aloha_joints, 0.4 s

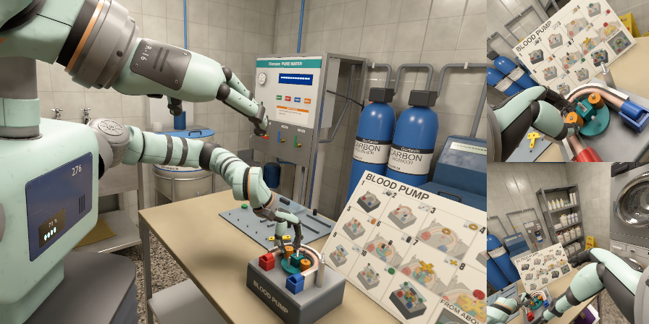R joints 75 91 -12 133 -108 83 -91, 374 -156 475, 22 80 -56, 96 -29 -4, 81, tips 13 -10 103, 18 89 104, 3 90 105. L joints 68 51 -61 112 75 -112 140, 533 149 119, 11 -14 -98, -87 -49 -3, 15, tips 12 -25 104, 19 -51 105, 6 -52 105. Torso joints 265. Base. Camera 402 -474 516, 1 96 -28, 100 0 5
[1.185, 0.882, -1.057, 1.950, 1.311, -1.963, 2.436, 0.18, 0.012, -0.025, 0.104, 0.019, -0.051, 0.105, 0.006, -0.052, 0.105, 1.302, 1.589, -0.212, 2.316, -1.880, 1.447, -1.592, 1.00, 0.013, -0.010, 0.103, 0.018, 0.089, 0.104, 0.003, 0.090, 0.105, 0.265, 0.000, 0.000, 0.000]

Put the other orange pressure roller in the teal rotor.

[1.172, 0.875, -1.063, 1.944, 1.287, -1.950, 2.431, 0.00, 0.013, -0.038, 0.100, 0.019, -0.045, 0.103, 0.005, -0.044, 0.102, 1.301, 1.589, -0.212, 2.316, -1.880, 1.447, -1.592, 1.00, 0.013, -0.010, 0.103, 0.018, 0.089, 0.104, 0.003, 0.090, 0.105, 0.265, 0.000, 0.000, 0.000]
